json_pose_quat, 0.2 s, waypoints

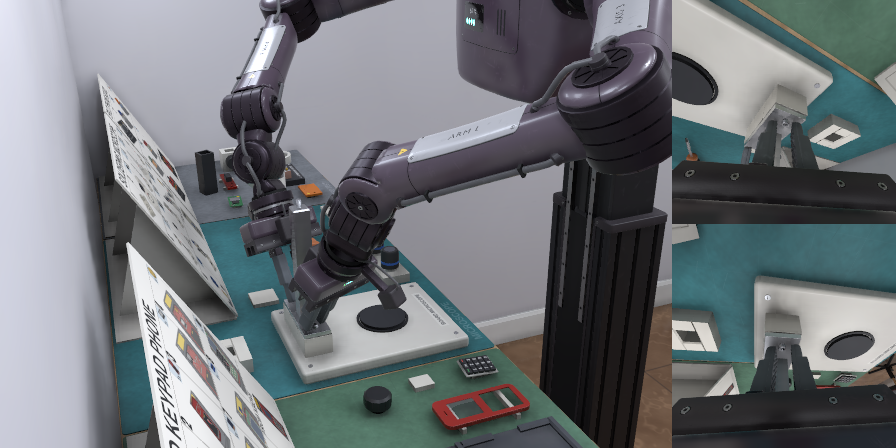R 449 11 73, -11 48 -87, -97 -23 0, 16. L 451 93 73, 21 -45 -87, 91 42 0, 16. Base. Camera 686 957 595, -28 -88 -39, -95 32 -4
{"right": {"position": [0.449, 0.011, 0.073], "rotation": [0.158, -0.760, 0.598, 0.199], "gripper": 0.016}, "left": {"position": [0.451, 0.093, 0.073], "rotation": [0.216, 0.519, 0.815, -0.139], "gripper": 0.016}, "base": [0.000, 0.000, 0.000]}

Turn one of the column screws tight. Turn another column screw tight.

{"right": {"position": [0.448, 0.010, 0.073], "rotation": [0.108, -0.876, 0.408, 0.233]}, "left": {"position": [0.453, 0.093, 0.073], "rotation": [0.242, 0.317, 0.913, -0.087]}}
